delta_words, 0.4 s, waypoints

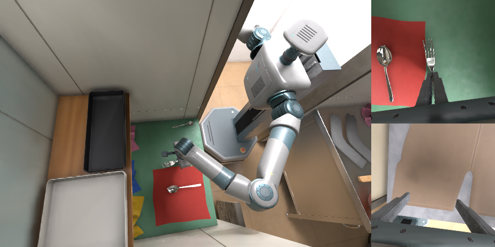R 95 920 811, 0 100 0, -14 0 99, 128. L 83 1006 217, 0 100 1, -31 0 95, 6. Base. Camera 1850, 11 91 40, 99 -12 0

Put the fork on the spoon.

R right 0 tipaway 0 L right 22 up 12 near 95 cw 6 tipleft 3 close 2
